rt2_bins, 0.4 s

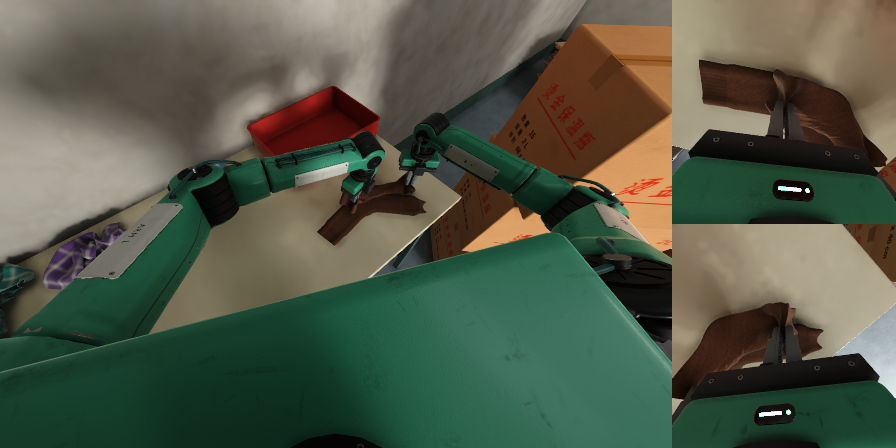R 565 -398 65, 0 0 -100, -34 -94 0, 6. L 540 -189 76, 8 5 -100, 59 -81 0, 4. Base. Head -14 60. Camera 120 -20 684, 48 -12 -87, -25 -97 0

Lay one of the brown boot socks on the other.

0 107 147 107 128 128 128 238 108 145 121 128 128 128 252 128 128 128 128 128
